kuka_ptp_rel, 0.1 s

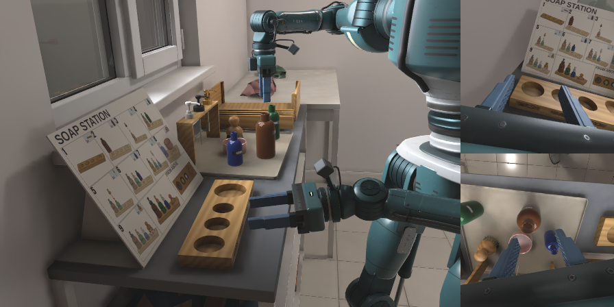R joints 103 113 -102 130 -94 92 -148, 242 -454 1044, 1 0 -100, 27 96 0, 58. L joints 3 17 -44 103 130 23 65, 478 9 938, 90 -42 -12, -42 -91 1, 70. Torso joints 491. Base. Camera 749 650 1315, -31 -88 -35, -94 35 -5

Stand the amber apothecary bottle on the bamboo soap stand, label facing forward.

R: PTP_REL {A1 -0.17, A2 0.38, A3 -0.67, A4 -0.74, A5 -0.55, A6 -0.77, A7 -1.05}
L: PTP_REL {A1 -0.05, A2 -0.02, A3 0.02, A4 -0.01, A5 -0.09, A6 -0.04, A7 0.04}
